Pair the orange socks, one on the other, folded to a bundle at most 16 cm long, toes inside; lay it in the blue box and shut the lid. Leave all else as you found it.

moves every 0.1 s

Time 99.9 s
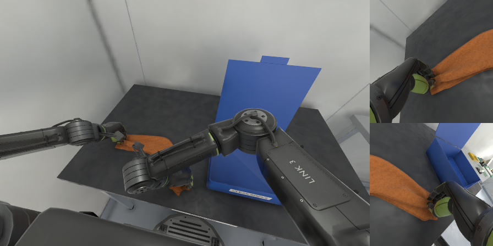C549 R493633295501600500589500546003t516541621i521560625m504560624r488559622l470562610e541568300 L428632337500600500490500401004t516459622i521440625m504439624r487439622l471439609e370556267 E511549

Rt498476503i500513500m500513501r500508499l502511499 Lt499522503i500487501m500489501
R501499499t499488501m500506501r500506499 Lt500510501i500494501r500494500l501493500
Rt500497500i500504500r500504500 Li500498500m500498500l501496500
Rt500502500l500501500 Lt500499500
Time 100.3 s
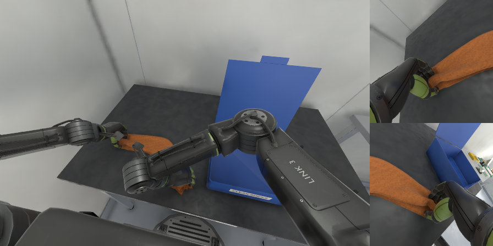C549 R493633295500600500589500546037t515520625i521572625m504572625r488571621l472573609e541568300 L428632337500600500490500401035t515479624i521428626m504428625r487429622l472427610e370556267 E511549

Ri500500501
Ri500499500
Ri500498500
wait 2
L500499499
Rt500498500i500501500m500503500r500502500l500502500 Lt500502500i500498500m500498500r500498500l500498500
R501492500t500494500i501507500m501508500r500507500l500507500 L500489500t500504500i500497500m500496500r500496500l500496500
R500481501i501508500m501509500r500506500l500506500e497484502 L501476500500501500500i500497500
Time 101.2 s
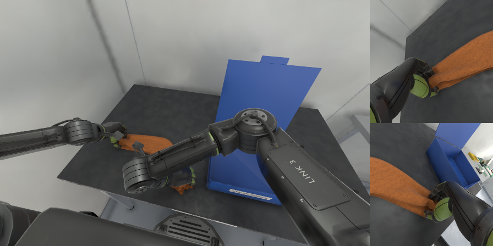C549 R493631295500600500589500546039t515520625i521573625m504575625r488574622l472576609e541568300 L428631337500600500490500400037t515479625i521427625m504427625r487427622l472424609e370556266 E511549

R500479499500495500500i500505500m500505500e499478503 L501471503500506500500
R500484497501490500500m499500500 L499475507500512500500
R501491498501486500500i499499500 L498482509500516500500
R501496499500484500500i500499500m500498500e505500501 L499487510500517500500
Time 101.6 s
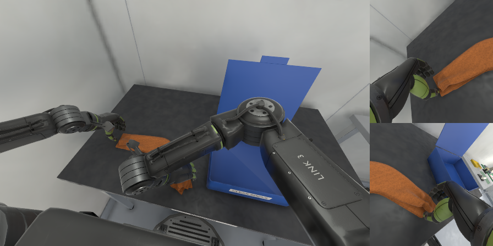C549 R493625295500600501582499557047t515516625i521578625m504579625r488578622l472580609e541560301 L428621339500600500475500403041t515481625i521425625m504425625r487425622l472422609e369556262 E511549

R501498500500482500500e508505501 L498490511501518500500
R501498499500482500500e506505500 L498491511501518500500
R500498499500483500500e506504500 L498491510500517501500
R500499499500483500500e508507500 L499491510500517501500
